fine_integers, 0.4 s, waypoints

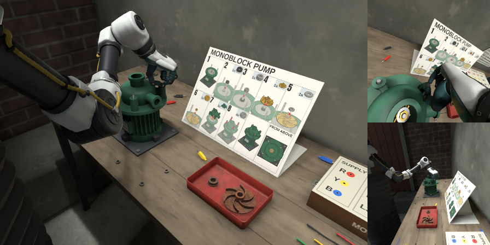R 480 -459 192, 1 9 -100, 23 -97 -8, 2, tips 18 34 106, 18 58 108, 6 44 63, -10 42 56, -22 42 51. Base. Camera -315 -439 592, 82 -9 -57, -12 -99 -1
47986,-45860,19226,-30353,-3585,-324,206,1766,3408,10591,1833,5791,10778,609,4437,6319,-972,4197,5649,-2206,4209,5092,0,0,0

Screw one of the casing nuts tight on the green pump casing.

48096,-46065,19123,-27165,-14406,-747,988,1880,2797,10699,1840,6324,10772,609,4334,6318,-981,4135,5684,-2198,4201,5193,11,-2,4
